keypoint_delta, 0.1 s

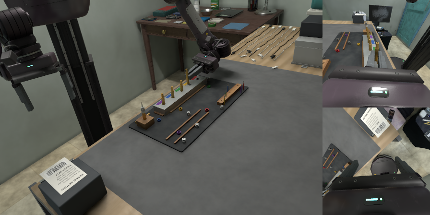R -349 318 594, 12 99 -13, -98 10 -15, 110. L 56 471 955, -78 26 -58, -59 2 81, 9. Base. Camera 539, -7 54 84, 99 13 0

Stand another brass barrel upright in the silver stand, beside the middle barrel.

R501500500 L503502501504499493494499507
